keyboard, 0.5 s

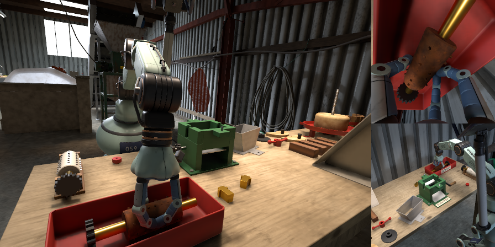R -51 274 326, 0 97 -22, 51 -19 -84, 36, tips 0 -53 146, 5 12 141, -4 12 140. Base. Camera 314, 1 22 97, 100 -5 0

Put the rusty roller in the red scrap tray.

> r4 x15 thumb 0 -14 7 index 10 6 13 middle -10 6 12
